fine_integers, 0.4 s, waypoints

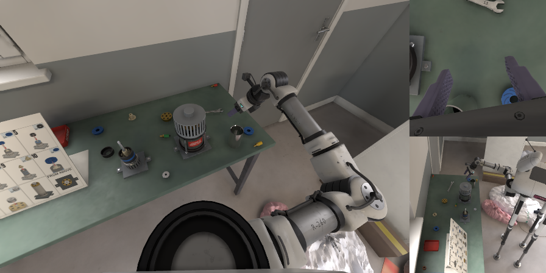R 775 -151 132, 39 35 -85, 66 -76 0, 68. Base. Camera 246 -1 595, 63 -1 -77, -2 -100 0
77466,-15120,13250,-26699,-9962,-7554,6818,0,0,0

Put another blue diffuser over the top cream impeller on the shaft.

75956,-22936,5323,-26081,-10625,-7856,6818,4,2,-2
